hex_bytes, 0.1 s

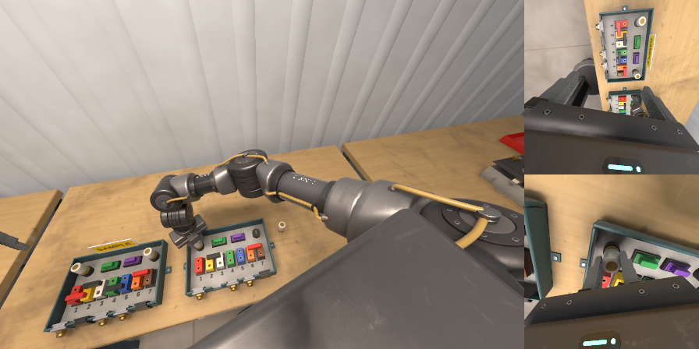R -248 693 269, 0 100 0, 74 0 67, 29. L -506 384 79, 0 100 0, 7 0 100, 110. Base. Head -28 49. Camera 757, 0 75 66, 100 0 0

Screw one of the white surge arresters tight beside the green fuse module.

8008008008008008009A9800800800800800800000800800800800800
